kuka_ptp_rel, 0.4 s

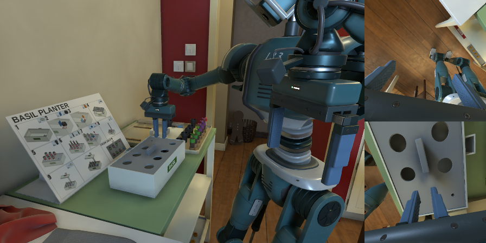R joints 53 55 -56 121 73 -102 2, 384 -232 134, 1 0 -100, 83 -55 0, 22. L joints 99 91 -70 138 113 -108 51, 253 329 293, 0 -1 -100, 0 -100 1, 110. Torso joints 474. Base. Camera 507 589 447, -24 -92 -30, -97 25 0

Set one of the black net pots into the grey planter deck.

R: PTP_REL {A1 -9.36, A2 21.93, A3 3.92, A4 11.07, A5 4.23, A6 11.71, A7 -5.94}
R: GRIP(48.5)
L: PTP_REL {A1 0.01, A2 -0.02, A3 0.02, A4 0.02, A5 0.02, A6 -0.01, A7 0.05}
